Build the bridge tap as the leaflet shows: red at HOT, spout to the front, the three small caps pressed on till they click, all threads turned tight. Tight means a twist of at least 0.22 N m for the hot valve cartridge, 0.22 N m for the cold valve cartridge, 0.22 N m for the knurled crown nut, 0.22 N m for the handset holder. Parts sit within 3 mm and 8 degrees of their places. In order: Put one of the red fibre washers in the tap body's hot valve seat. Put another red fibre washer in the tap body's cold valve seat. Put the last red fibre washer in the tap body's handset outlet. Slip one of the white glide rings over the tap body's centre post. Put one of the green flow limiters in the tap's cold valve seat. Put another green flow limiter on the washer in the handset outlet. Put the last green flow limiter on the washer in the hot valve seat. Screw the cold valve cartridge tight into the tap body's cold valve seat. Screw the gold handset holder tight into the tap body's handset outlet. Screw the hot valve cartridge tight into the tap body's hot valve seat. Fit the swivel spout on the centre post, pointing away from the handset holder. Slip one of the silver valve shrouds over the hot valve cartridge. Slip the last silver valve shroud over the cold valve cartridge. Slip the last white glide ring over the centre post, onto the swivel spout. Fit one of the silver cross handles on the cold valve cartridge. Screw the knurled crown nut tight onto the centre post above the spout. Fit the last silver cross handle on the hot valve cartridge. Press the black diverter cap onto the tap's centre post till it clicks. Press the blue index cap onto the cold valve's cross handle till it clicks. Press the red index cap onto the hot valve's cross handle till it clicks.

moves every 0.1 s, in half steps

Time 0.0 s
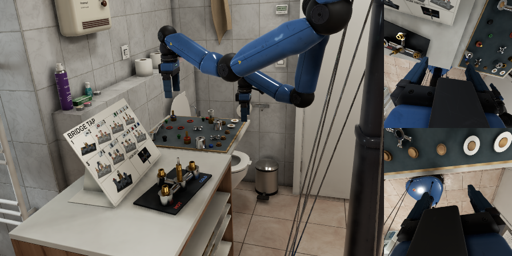C521 R563649661500600500527500596094e614608603 L480595597500600500527500596094e535561545

hold
R506498506500504500500 L500500493503500505500
R516494516501510502500 L501502483510500513500
R532490534502520503500 L504502467516500519500
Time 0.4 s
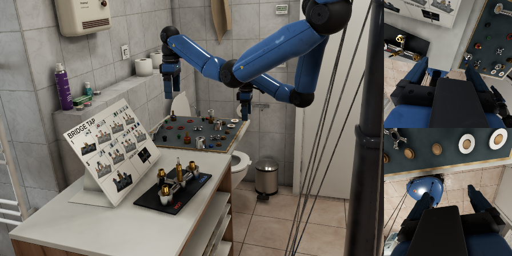C521 R566649664499600500532500595094e615608603 L480595594494600505527497596094e537566542

R550484554502532503460 L508498455520500525500
R560480567503540505460 L510496450522500529500
R565480571503542505460 L510496450520500530500
R567480574503542505500 L509496448516498528500
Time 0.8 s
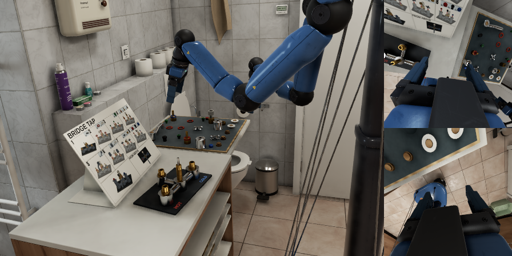C521 R579645679496600503559501581077e615608607 L482595583472594520529488595094e546584531

R565480575505542504468 L509498448514498524500
R565480575505544501500 L513498439511498522500
R567480574505544501500 L515498424506498518500
R567480574507542503500 L517500415503498517500
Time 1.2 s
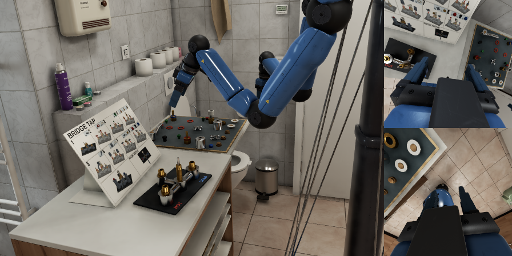C521 R594641696494600508582500557052e616606616 L485594568458587527529485594094e556596519

R567480574507542503500 L521504413500498516500
R567478574505544501500 L522510415497498511500
R567478574505544501500 L520518416493498504500
R566480572505542501500 L519530419491498501500
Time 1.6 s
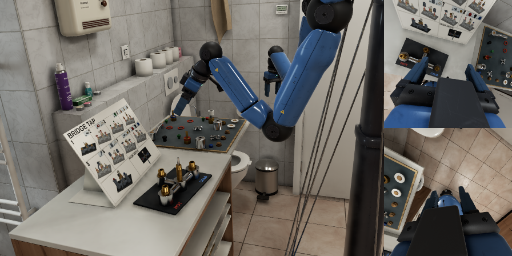C521 R609636712496599513596500527052e618603627 L489597549451584524529490595094e565603507

R563482572507540500500 L520540423492498498500
R553484557506532499500 L520548428491498496500
R536488537504522500500 L520558432489498493500
R519492521503512501500 L519566438487498487500
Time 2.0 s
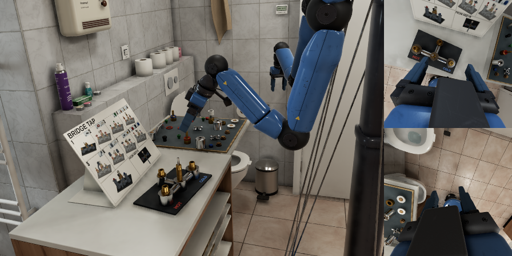C521 R619633723499599517600500506052e621599636 L494609534455588517528496596094e576607498

L517572443490498483500
L516576449490500483500
L515578454490500483500
L516576456492500482500
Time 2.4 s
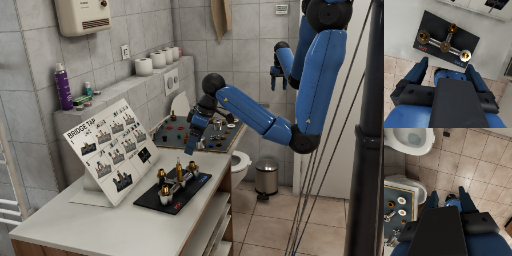C521 R619633723499598517600500505052e621598637 L497625523467594510527499596094e582608494

L518574457492500482500
L515562463493500483500
L512544474494500482500
R500500500 L508524486496498486500
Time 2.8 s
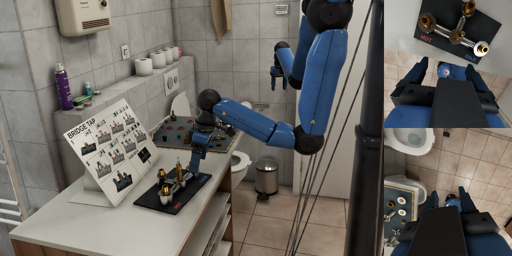C521 R619633723499598517600500506052e621598637 L500637516480598506527500596094e584609492

L501508495
hold
hold
hold
B500499503
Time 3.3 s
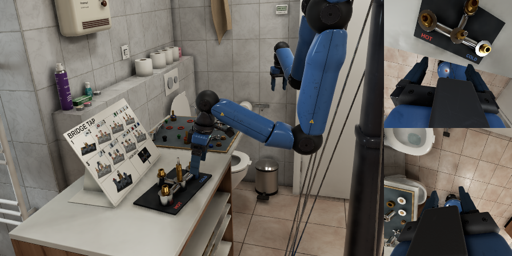C521 R619633723499598517600500506052e621598637 L500638516481598505527500596094e584609492

B500495512
B500490524
B501485536
B502481546
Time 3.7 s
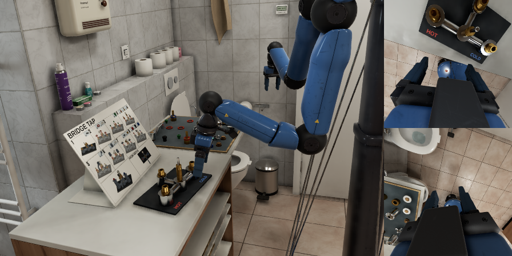C521 R607633726498598517599500512052e615598640 L503638510480598504520500598094e588609493

B502477555
B502474563
B502472570
B503471574
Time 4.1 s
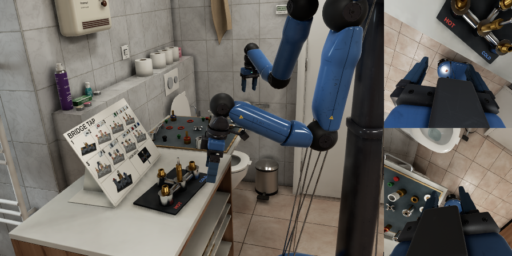C521 R573633730494598516595500531052e598598647 L512638499480598500501500600094e598609498

B503470576
B503470575
B503470573
L500500500 B503471570
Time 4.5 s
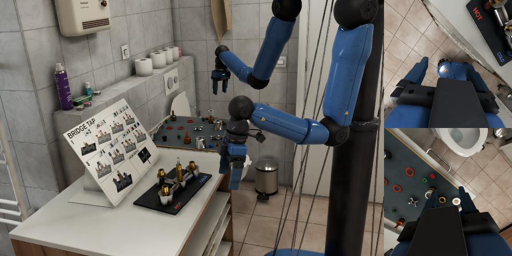C521 R532633726491598515586500552052e575598650 L525638487480598496478500598094e609609505

B502474565
B501478557
B501481547
B501485537
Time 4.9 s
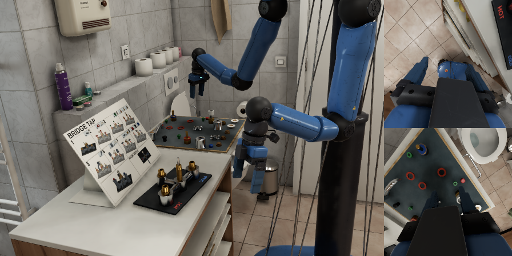C521 R502633717489599513575500566052e557598650 L537638480482598492461500592094e617609513

B501490526
B500495514
hold
hold
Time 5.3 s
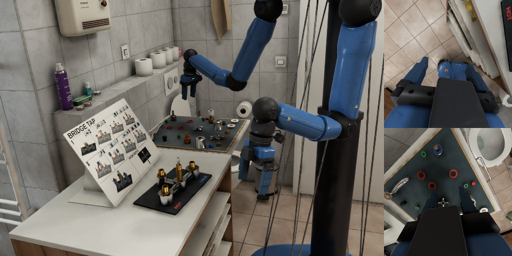C521 R493633712488599512572500570052e552598649 L540638478482598491457500590094e619609515

hold
hold
hold
hold
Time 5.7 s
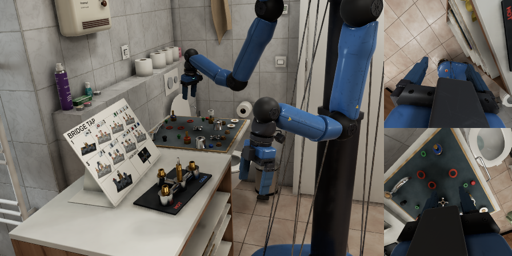C521 R494633712488598512572500570052e552598649 L541638478482598492457500590094e619609515

E492495
E472481
E449465
E439459
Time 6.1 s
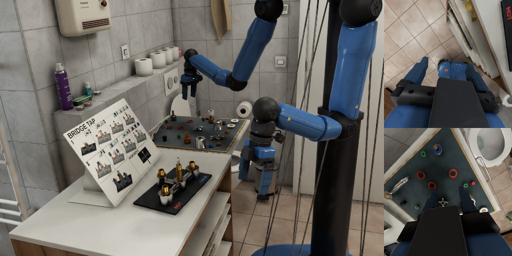C521 R494633712488598512572500570052e552598649 L541638478482598492457500590094e619609515

E451467
hold
hold
hold
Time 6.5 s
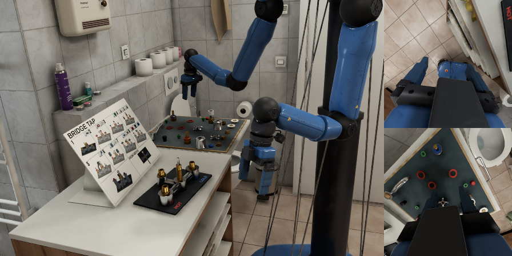C521 R494633712488598512572500570052e552598649 L541638478482598492457500590094e619609515

hold
hold
hold
R501506506498500498500
R499518512495500494500
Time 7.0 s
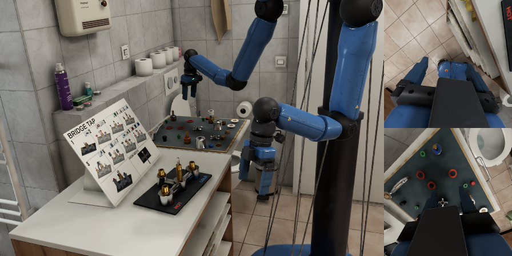C521 R494634713489599511572500570052e552598649 L541638478482598492457500590094e619609515

R498534524491500491500
R497548532487500489500
R497554534487500487500
R499554530489500489500
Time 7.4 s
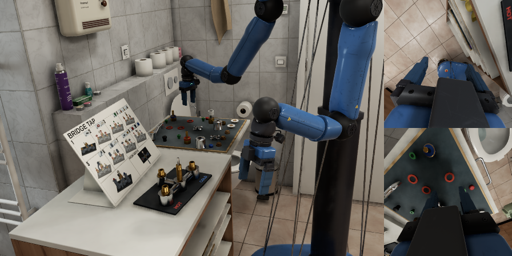C521 R493645720498600502572500570052e547592657 L541638478482598492457500590094e619609515

R500542518494500495500
R501526508498500498500
R502510500
hold
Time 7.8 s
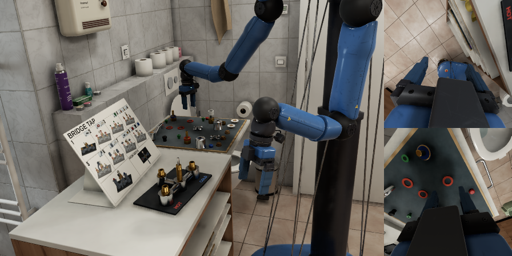C521 R493650722500600500572500570052e545589661 L541638478482598492457500590094e619609515

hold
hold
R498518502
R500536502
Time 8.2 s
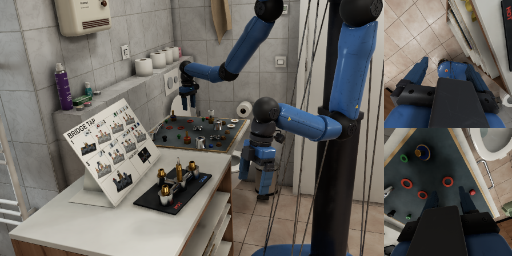C521 R493653722500600500572500570052e545589661 L541638478482598492457500590094e619609515

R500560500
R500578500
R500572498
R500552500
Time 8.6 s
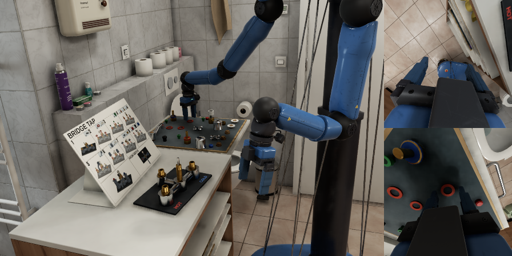C521 R493668722500600500572500570052e543586663 L541638478482598492457500590094e619609515

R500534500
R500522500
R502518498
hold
